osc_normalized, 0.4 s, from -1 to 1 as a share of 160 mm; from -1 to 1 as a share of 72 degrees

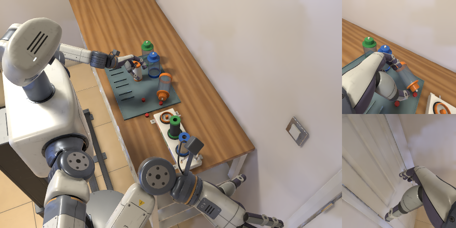R 435 -504 666, 88 0 -48, 6 -99 12, 96, tips 15 -12 123, 21 106 124, 4 106 125, -13 107 122, -28 104 102. L 440 382 194, 53 -50 -68, -68 -73 0, 64, tips 15 -7 125, 24 -86 125, 6 -87 126, -10 -40 66, -21 -39 59. Base. Camera 183 -637 1269, 23 54 -81, 93 -37 1

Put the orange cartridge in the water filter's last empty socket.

[0.000, 0.000, 0.000, 0.000, 0.000, 0.000, -1.00, 0.000, 0.000, 0.000, 0.000, 0.000, 0.000, 0.000, 0.000, 0.000, 0.000, 0.000, 0.000, 0.000, 0.000, 0.000, -0.116, 0.566, -0.087, 0.010, 0.011, 0.177, -0.34, 0.000, 0.000, 0.000, 0.000, 0.000, 0.000, 0.000, 0.000, 0.000, 0.000, 0.000, 0.000, 0.000, 0.000, 0.000, 0.000, 0.000, 0.000]
